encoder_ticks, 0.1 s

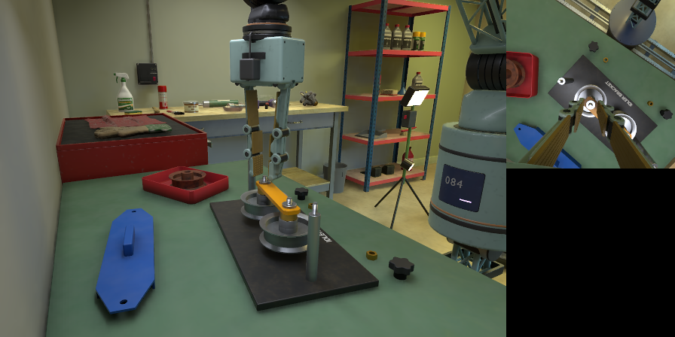R joints 0 39 103 0 39 -25, 800 -4 131, 0 0 -100, -42 91 0, 34. Torso joints 160. Camera 1119 573 314, -43 -86 -28, -89 45 0
2051,2487,3217,2047,2487,1760,34,160

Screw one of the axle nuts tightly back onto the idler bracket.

2055,2461,3240,2047,2489,1660,28,160
